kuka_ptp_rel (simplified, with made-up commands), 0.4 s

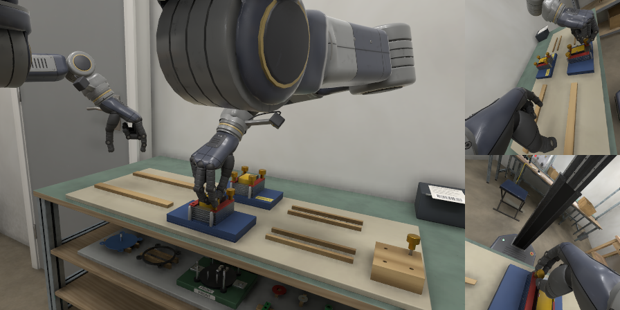R joints 15 91 -104 79 130 -88 -111, 364 -30 90, 0 0 -100, -98 18 0, 10, tips 11 33 124, 25 57 125, 6 59 125, -10 40 60, -21 40 54. L joints 84 85 -87 102 106 -63 -36, 436 299 144, 0 -1 -100, -64 77 0, 46, tips 15 -5 125, 15 -88 126, 7 -43 74, -10 -40 66, -22 -39 60. Torso joints 559. Base. Camera -157 -336 329, 86 45 -23, 47 -88 4

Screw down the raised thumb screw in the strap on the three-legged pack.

R: PTP_REL {A1 4.80, A2 0.26, A3 -0.27, A4 4.07, A5 1.21, A6 7.79, A7 9.46}
R: GRIP(0.0)
R: SET_thumb({thumb_x 2.4, thumb_y 7.8, thumb_z -5.4})
R: SET_index({index_x -1.4, index_y -3.6, index_z -2.2})
R: SET_middle({middle_x -0.6, middle_y -4.4, middle_z -2.9})
R: SET_ring({ring_x 0.1, ring_y 0.9, ring_z -2.4})
R: SET_little({little_x -0.5, little_y 1.0, little_z -1.2})
L: PTP_REL {A1 0.01, A2 -0.11, A3 -0.11, A4 -0.05, A5 -0.08, A6 0.06, A7 -0.09}
L: GRIP(45.3)
SET_torso({t1 0.9})
